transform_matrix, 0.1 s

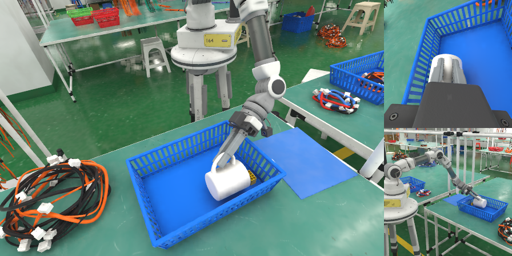R 664 246 106, 78 -39 -49, -61 -65 -46, 14. Camera 1003 325 510, -71 -31 -64, -33 94 -8
matrix: 0.138 -0.610 0.780 0.664 -0.654 -0.648 -0.391 0.246 0.744 -0.456 -0.488 0.106; gripper: 0.014

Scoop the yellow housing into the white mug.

matrix: 0.178 -0.640 0.748 0.664 -0.680 -0.629 -0.376 0.253 0.711 -0.442 -0.547 0.107; gripper: 0.000
